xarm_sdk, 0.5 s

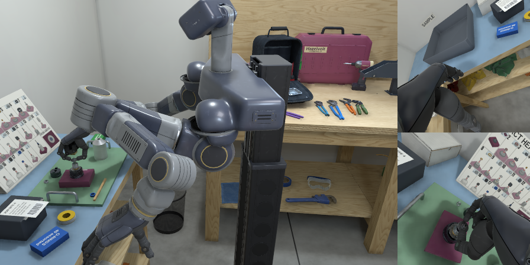R 547 -152 99, 2 10 -99, 100 -8 1, 10, tips 17 29 107, 18 64 108, 7 45 63, -10 43 56, -22 41 51. L 296 407 183, 0 0 -100, -100 0 0, 96, tips 15 12 123, 21 -106 124, 4 -106 125, -13 -107 122, -28 -104 102. Base. Camera 180 924 699, -8 -90 -42, -100 9 1
right.set_servo_cartesian([547.0, -152.1, 99.4, 179.6, -6.0, 85.3])
right.set_gripper_position(93)
right.move_thumb(17.1, 29.2, 106.6)
right.move_index(18.2, 63.9, 108.0)
right.move_middle(6.7, 45.4, 62.6)
right.move_ring(-10.3, 42.9, 55.8)
right.move_little(-21.8, 41.3, 50.9)
left.set_servo_cartesian([295.8, 406.8, 182.6, 179.9, 0.1, -90.0])
left.set_gripper_position(850)
left.move_thumb(15.1, 12.0, 123.1)
left.move_index(21.1, -105.7, 124.2)
left.move_middle(4.0, -106.2, 125.3)
left.move_ring(-12.5, -106.9, 121.5)
left.move_little(-28.1, -104.4, 102.2)
base.move(0.0, 0.0, 0.0)

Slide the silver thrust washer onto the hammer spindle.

right.set_servo_cartesian([547.1, -151.8, 87.0, 179.6, -6.0, 85.3])
right.set_gripper_position(0)
right.move_thumb(17.7, 33.2, 104.4)
right.move_index(19.0, 58.3, 105.7)
right.move_middle(6.7, 44.6, 63.2)
right.move_ring(-10.1, 42.3, 55.9)
right.move_little(-21.4, 41.3, 50.9)
left.set_servo_cartesian([295.7, 406.7, 182.7, 179.9, 0.1, -90.0])
